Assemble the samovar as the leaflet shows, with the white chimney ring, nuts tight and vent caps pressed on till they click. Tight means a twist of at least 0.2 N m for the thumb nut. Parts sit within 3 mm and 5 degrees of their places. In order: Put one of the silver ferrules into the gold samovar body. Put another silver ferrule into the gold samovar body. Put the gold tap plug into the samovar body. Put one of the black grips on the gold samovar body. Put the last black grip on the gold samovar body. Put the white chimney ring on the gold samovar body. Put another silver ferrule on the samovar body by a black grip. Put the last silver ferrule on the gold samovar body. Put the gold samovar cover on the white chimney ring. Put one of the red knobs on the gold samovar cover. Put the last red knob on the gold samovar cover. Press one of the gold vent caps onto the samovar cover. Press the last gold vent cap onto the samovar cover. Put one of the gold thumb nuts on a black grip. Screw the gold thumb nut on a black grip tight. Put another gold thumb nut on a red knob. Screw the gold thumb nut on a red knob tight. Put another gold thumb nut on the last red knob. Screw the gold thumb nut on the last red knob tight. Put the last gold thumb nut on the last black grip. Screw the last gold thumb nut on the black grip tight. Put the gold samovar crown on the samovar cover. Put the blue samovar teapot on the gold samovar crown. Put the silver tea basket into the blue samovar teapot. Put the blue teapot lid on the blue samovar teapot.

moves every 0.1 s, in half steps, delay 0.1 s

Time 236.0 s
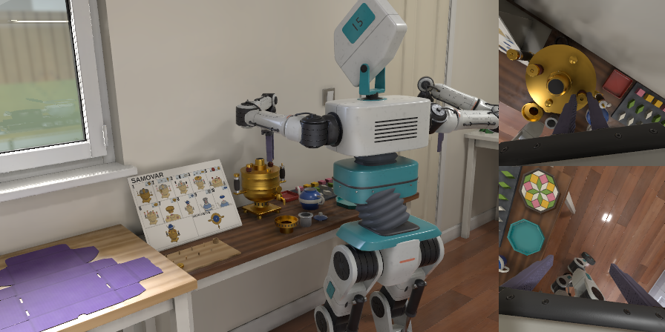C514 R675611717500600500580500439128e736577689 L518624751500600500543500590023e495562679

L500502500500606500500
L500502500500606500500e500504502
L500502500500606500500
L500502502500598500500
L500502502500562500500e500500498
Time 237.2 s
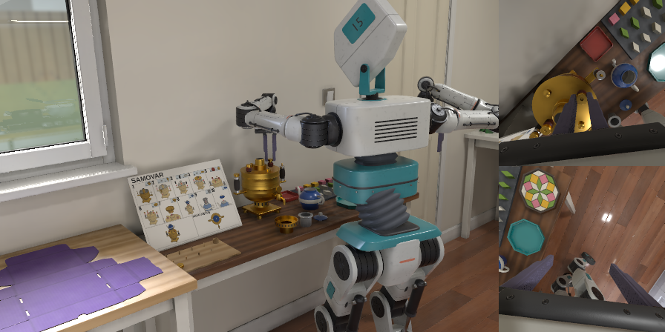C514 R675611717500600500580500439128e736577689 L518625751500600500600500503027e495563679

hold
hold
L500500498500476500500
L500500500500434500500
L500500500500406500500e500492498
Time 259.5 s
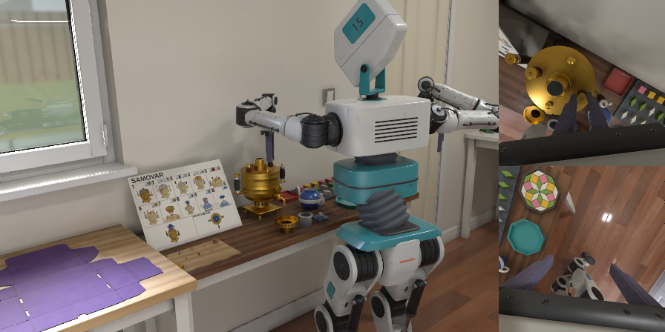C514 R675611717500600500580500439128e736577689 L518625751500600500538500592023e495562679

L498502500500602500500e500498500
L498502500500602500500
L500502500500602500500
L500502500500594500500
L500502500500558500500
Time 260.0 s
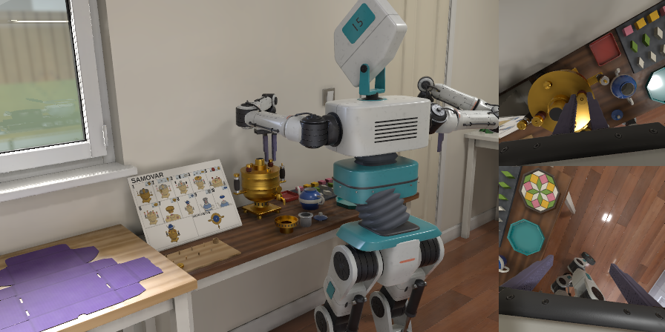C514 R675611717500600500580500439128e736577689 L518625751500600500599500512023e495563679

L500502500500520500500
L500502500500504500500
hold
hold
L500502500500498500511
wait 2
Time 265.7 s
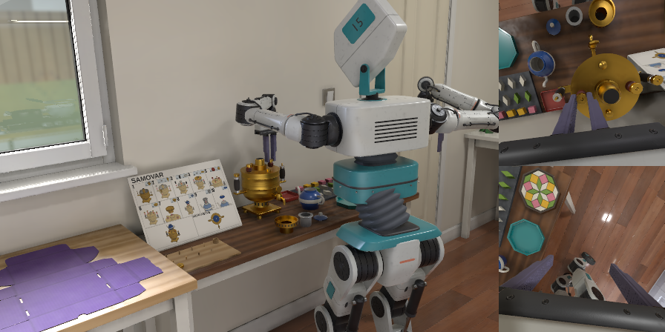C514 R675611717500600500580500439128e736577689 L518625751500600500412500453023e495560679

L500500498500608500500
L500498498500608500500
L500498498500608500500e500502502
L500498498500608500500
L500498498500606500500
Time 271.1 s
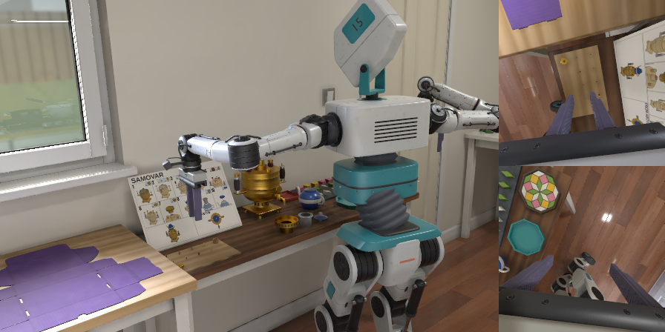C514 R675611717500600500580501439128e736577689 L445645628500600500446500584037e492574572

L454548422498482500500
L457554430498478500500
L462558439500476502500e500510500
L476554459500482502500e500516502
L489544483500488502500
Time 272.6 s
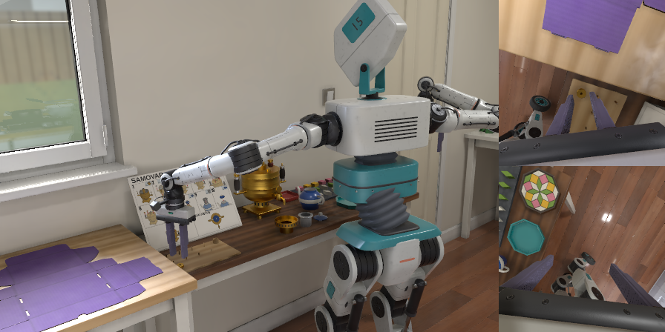C514 R675611717500600500580500439128e736577689 L433670608500600500410500543037e493577571

L502522500500462500500e498510502
L500524500500464500500
L500530500500476500500
L500534500500488500500
L500522500
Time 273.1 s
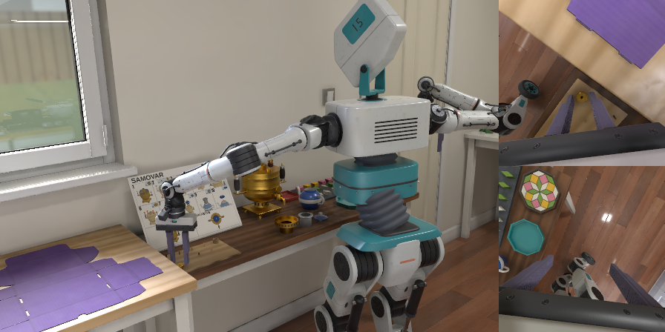C514 R675611717500600500580500439128e736577690 L433678608500600500401500515037e492579572

L500506500
hold
hold
L500500500500500500464
hold
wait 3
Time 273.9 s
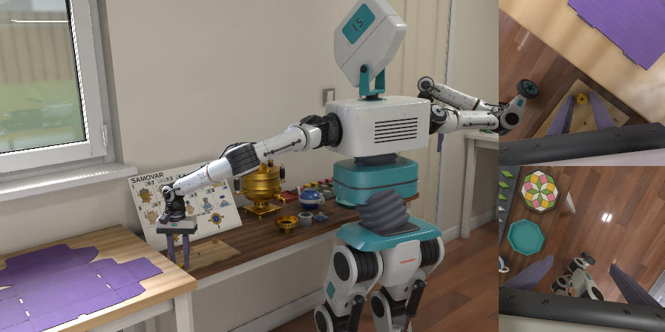C514 R675611717500600500580500439128e736577690 L433679608500600500401500514027e491579573

hold
L503488504500494500500
L507466509500484500500
L520450523500476500500
L537444543500470500500
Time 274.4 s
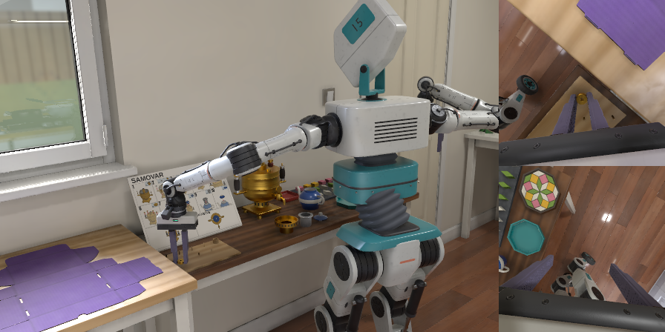C514 R675611717500600500580500439128e736577690 L435674610500600500400500506024e492578572

L551446559500468500500e514496486
L559450570500472498500e505500495
L560454574500472498500e495496505
L562458576500470498500e489494510
L564460577500470498500e486500514
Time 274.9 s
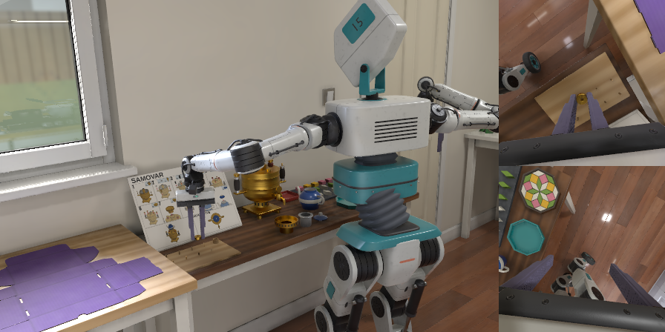C514 R675611717500600500580500439128e736577689 L449660627499600500403499477024e495576569

L564460575502468498500
L562458576502466498500
L564458575500466498500
L564458577500466498500
L564458577502466498500e465500548
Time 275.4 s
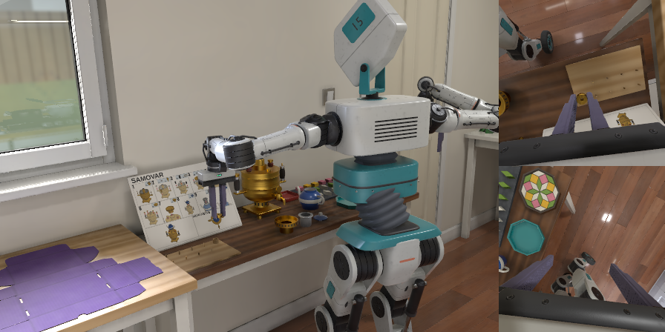C514 R675611717500600500580500439128e736577689 L467648649499600500414499448024e489575575

L562458576502466498500
L562458576500468498500
L562460576500468498500
L562460576502466500500
L562460578502466500500
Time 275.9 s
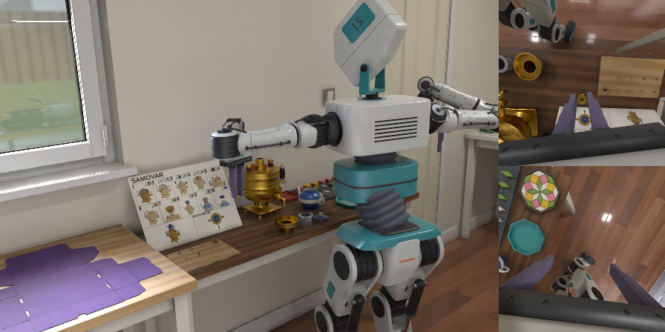C514 R675611717500600500580500439128e736577689 L485637670500600499435499424024e478572593

L561462580502466498500
L557462582500466498500
L555464585500466500500
L554468587502466500500
L554470587502466500500e507466600
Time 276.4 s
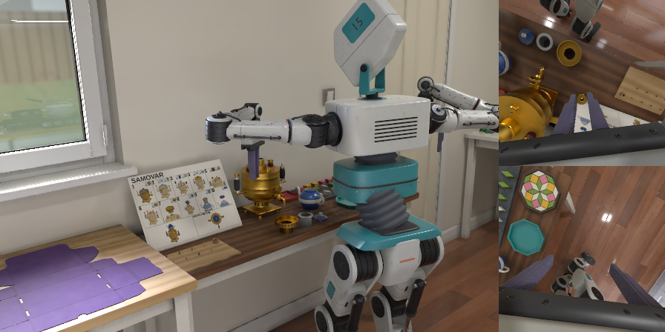C514 R675611717500600500580500439128e736577689 L502625695500600499466499406024e472562627

L550472590502466500500e518462603
L546472592502466500500
L546476592502466500500
L545478594502466500500
L541480597502466500500
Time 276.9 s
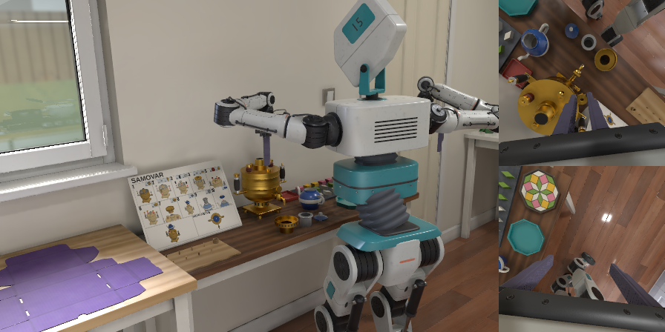C514 R675611717500600500580500439128e736577689 L516618720500600499498499400023e480554655

L537482598502468500500
L537486598502468500500
L537488600502470502500e564488577
L535496598504470501500e570492576
L532506592504466501500e571502568
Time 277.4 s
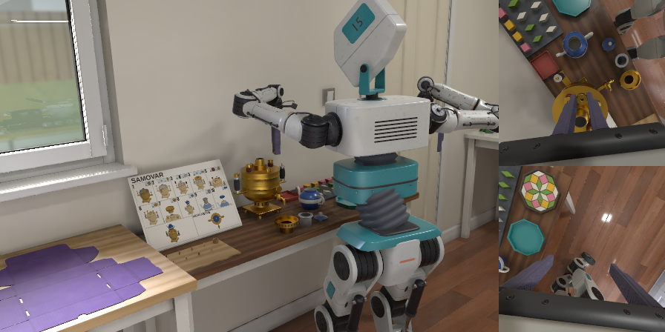C514 R675611717500600500580500439128e736577689 L526615745500600499526499403023e493552675

L526524577502464502500
L519540556502464502500
L509548533502470500500
L500546514502482500500
L498532502502492500500
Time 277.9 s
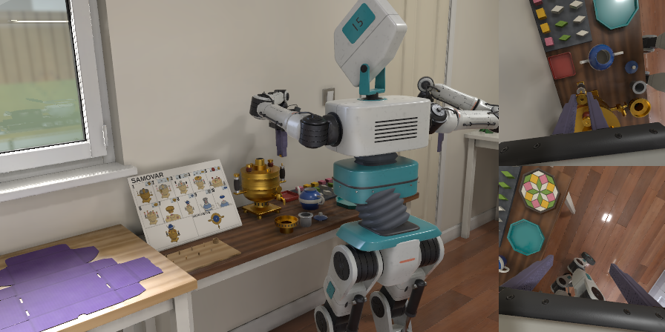C514 R675611717500600500580500439128e736577689 L532623761500600499554499416023e509556689

L498514500
hold
L500500500
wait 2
L500508500
L500516500
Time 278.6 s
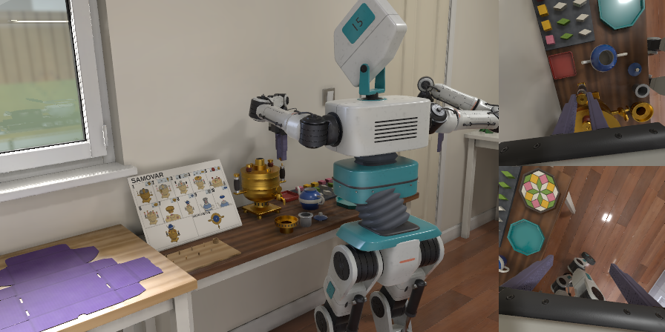C514 R675611717500600500580500439128e736577689 L532626761500600500556500417023e508558689

L500520500
L500520500
L500512498
hold
hold
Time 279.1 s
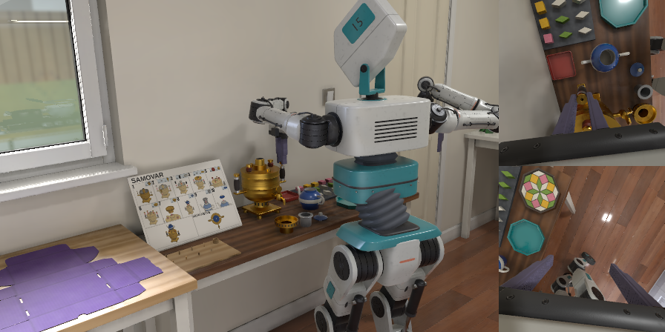C514 R675611717500600500580500439128e736577689 L532631761500600500556500417023e508560689

L500504500
L500508500
L500508500
hold
hold
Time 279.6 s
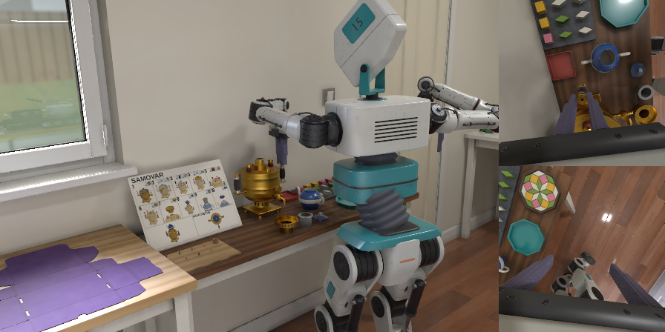C514 R675611717500600500580501439128e736577689 L532632761500600500556500417023e508561689

L500504500500544500500e500500500
L500504500500590500500
L500504500500606500500
L500504500500606502500e500502500
L500504500500606502500
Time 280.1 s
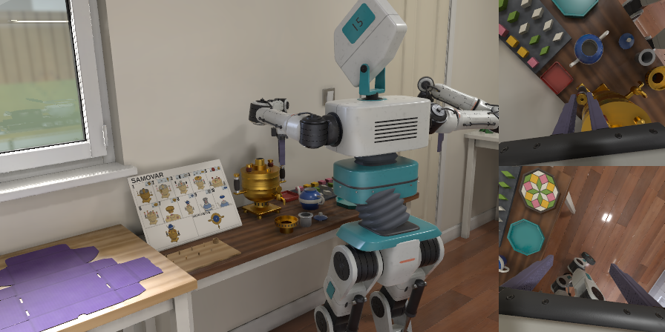C514 R675611717500600500580500439128e736577689 L532632761500600500486500401023e508561689

L500504500500608500500
L500504500500608500500e500502502
L500504500500608500500
L500504500500608500500
L500504500500606500500
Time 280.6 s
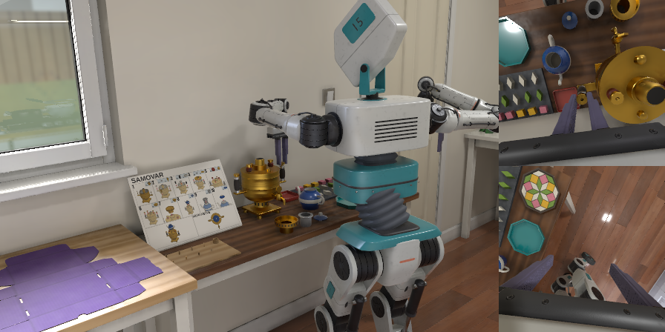C514 R675611717500600500580501439128e736577689 L532632761500600500408500461023e508563689

L500504500500606500500e500502500
L500504500500608500500
L500504500500608502500
L500504500500606500500
L500504500500606500500e500500500
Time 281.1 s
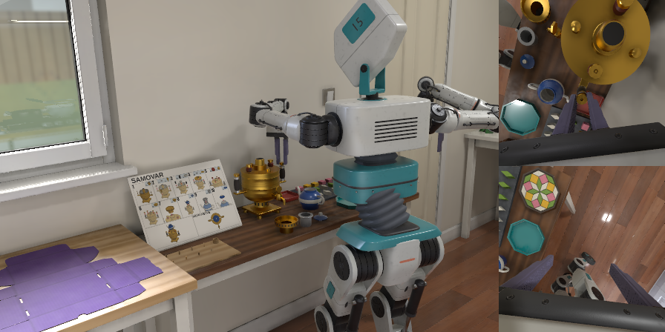C514 R675611717500600500580500439128e736577689 L532632761500600500418500557023e508564690

L500504500500606500500
L500504500500608500500
L500504500500608500500
L500502500500606500500e500500500
L500502500500606500500
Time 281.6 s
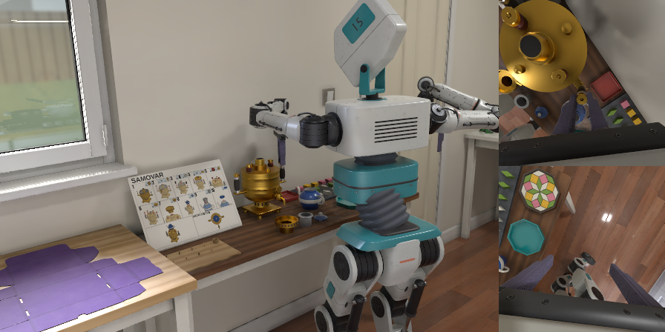C514 R675611717500600500580500439128e736577689 L532632761500600500496500600023e508565690

L500502500500606500500
L500502500500606500500e500500500
L500502500500606500500
L500502500500606500500
L500502500500606500500
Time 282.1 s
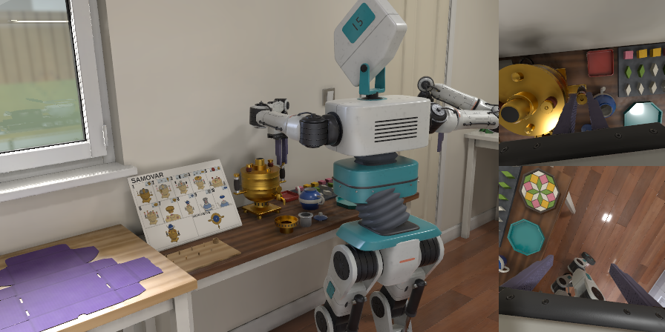C514 R675611717500600500580501439128e736577689 L532632761500600500583500556023e508565690

L500502500500598500500e500498500
L500502500500560500500
L500502500500520500500
hold
hold
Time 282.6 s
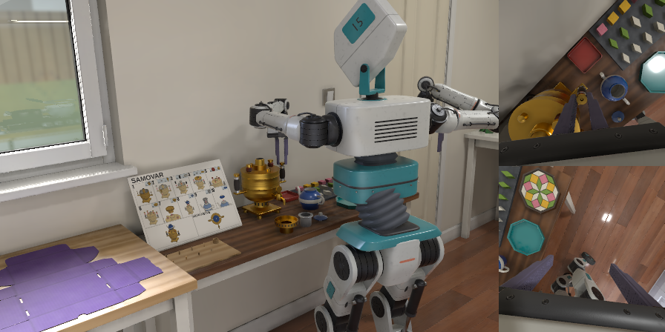C514 R675611717500600500580500439128e736577689 L532632761500600500600500502023e508565690

L500502500500500500511
hold
hold
hold
L500500500500476500500
L500500500500436500500
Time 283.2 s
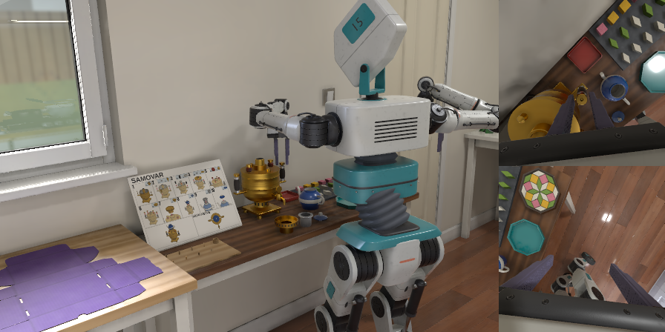C514 R675611717500600500580500439128e736577689 L532632761500600500600500509034e508565690

L500500500500408500500
L500498500500398500500e500492498
L500498500500398500500
L500498500500398500500
L500500500500398500500
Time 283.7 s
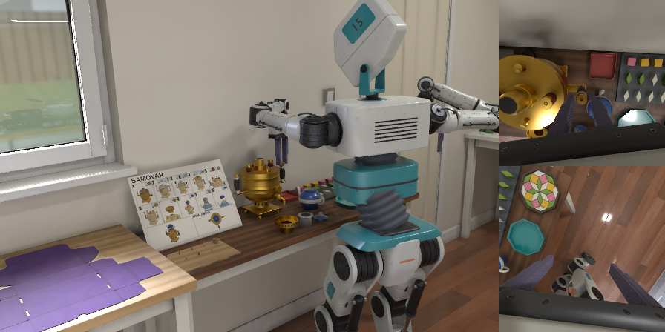C514 R675611717500600500580500439128e736577689 L532632761500600500560500580034e508564690

L500502500500398500500e497498496
L500502500500398500500
L498500500500398500500
L500500500500398500500e500490498
L500500500500398500500
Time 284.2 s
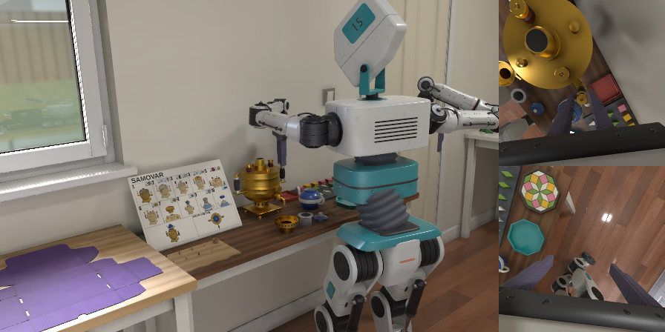C514 R675611717500600500580500439128e736577689 L532632761500600500466500594034e507565689

L502498500500398500500
L500500500500398500500
L500500500500398500500
L500500500500398500500e502490500
L500500500500398498500
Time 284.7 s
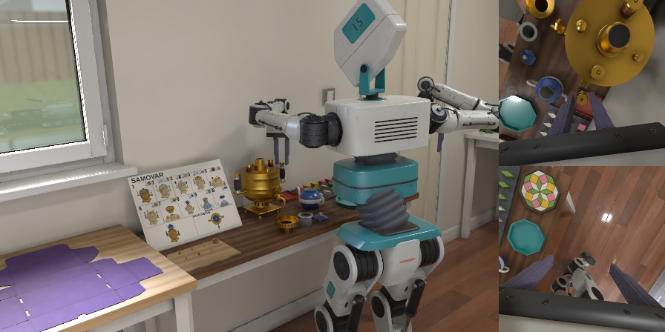C514 R675611717500600500580500439128e736577689 L532632761500600500401499514034e508563689

L500498500500398498500
L500500498498398500500
L500500500500398500500e502494502
L500500500500398500500
L500498500500398500500
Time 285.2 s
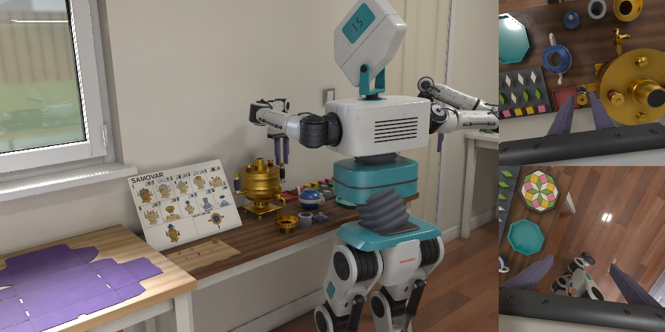C514 R675611717500600500580500439128e736577689 L532632761500600500426500433034e508562690

L500500500500400500500
L500500500500400500500e499492496
L500500500502398500500
L500498500502398500500
L500500500500398500500e502492500
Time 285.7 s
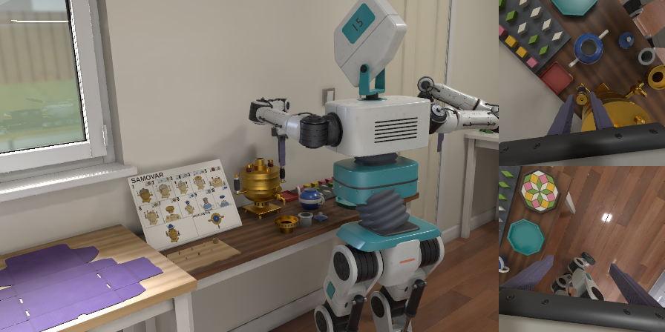C514 R675611717500600500580500439128e736577689 L532632761500600500524501403034e508561689

L500500500500398498500
L500500500500422500500
L500500500500464500500
L500500500500490500500
hold
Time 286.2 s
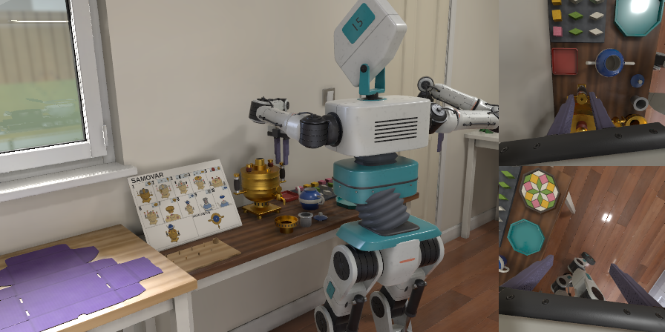C514 R675611717500600500580500439128e736577689 L532632761500600500572500430034e508560690

hold
L500500500500502500466
hold
hold
hold
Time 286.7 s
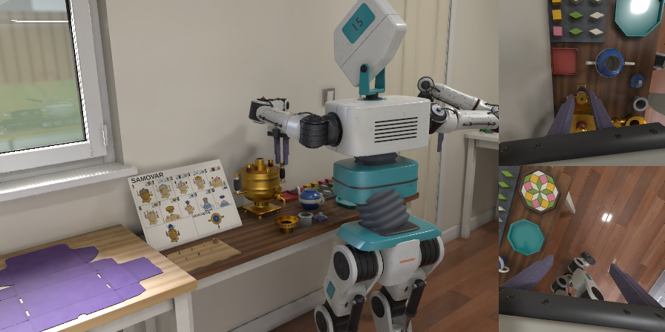C514 R675611717500600500580500439128e736577689 L532632761500600500572500430025e508560689

hold
hold
L500500500500524500500
L500500500500564500500
L500500500500592500500e500500500
L500500500500602500500
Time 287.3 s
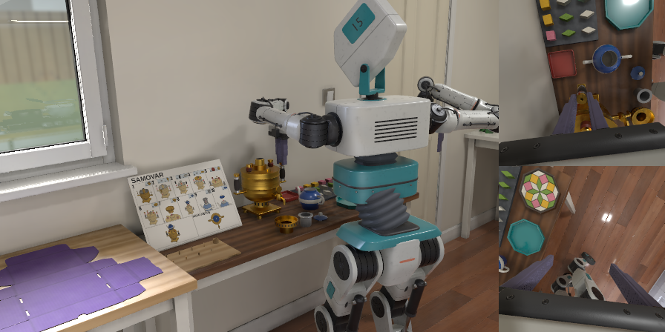C514 R675611717500600500580500439128e736577689 L532632761500600500554500416023e508561689

L502500500500602500500
L502500500500602500500
L502500500500602500500e500502500
L502500500500602500500
L502500500500602500500
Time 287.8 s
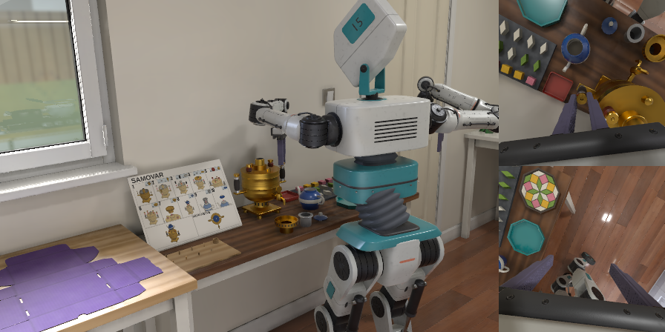C514 R675611717500600500580500439128e736577689 L532632761500600500452500413023e508562690

L500500498500602500500e498504500
L500502498500602500500
L500502498500602500500e500498502
L500502498500602500500
L500502498500602500500
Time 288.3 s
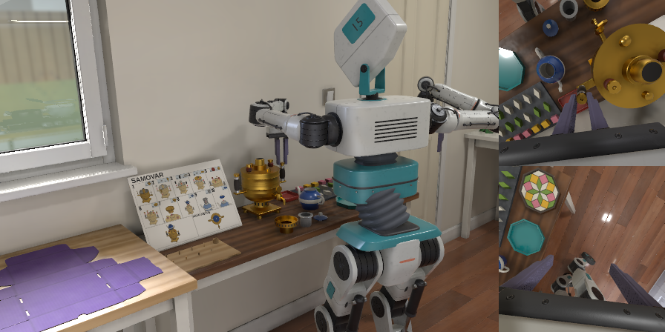C514 R675611717500600500580500439128e736577689 L532632761500600500400500492023e508563689

L500502498500602500500
L500502498500602500500
L500502498500602500500e500496500
L500502498500602500500
L500502498500602500500
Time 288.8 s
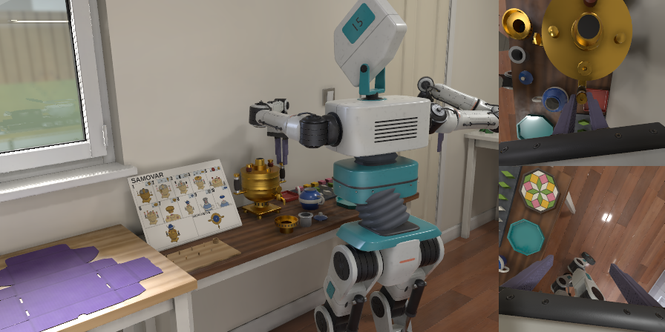C514 R675611717500600500580500439128e736577689 L532632761500600500430500572023e508563690

L500502498500602500500
L498502498500602502500
L498502500500602500500e500500500
L498502500500602500500
L498502500500602502500
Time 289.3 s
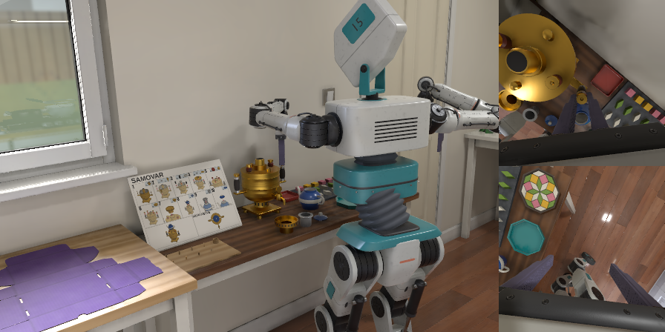C514 R675611717500600500580501439128e736577689 L532632761500600500531500595023e508565690

L498502500500602500500
L500502500500602500500e500496498
L500502500500602500500
L500502500500602500500
L500502500500580500500
